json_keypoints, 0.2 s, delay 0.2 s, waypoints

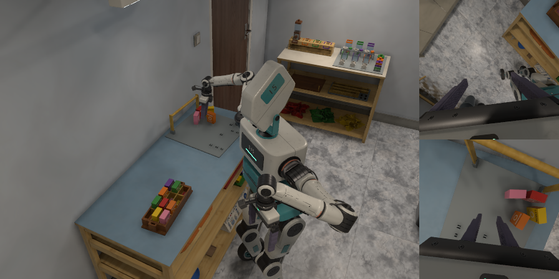R 70 -754 149, 10 -8 -99, -69 -72 -1, 44. L 330 399 376, 0 0 -100, 0 -100 0, 128. Base. Camera 830 1096 1481, -31 -73 -61, -91 41 -2
{"right": {"points": [59.0, -744.2, 267.5, 92.5, -730.9, 148.7, 48.5, -777.1, 148.3]}, "left": {"points": [329.7, 399.5, 496.3, 329.8, 325.3, 376.4, 329.6, 473.3, 376.1]}, "base": [0.0, 0.0, 0.000]}

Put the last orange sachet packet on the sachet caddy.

{"right": {"points": [-12.7, -806.7, 257.2, 24.3, -805.1, 138.7, -29.8, -838.9, 138.5]}, "left": {"points": [329.9, 399.3, 496.3, 329.9, 325.2, 376.3, 329.8, 473.2, 376.2]}}
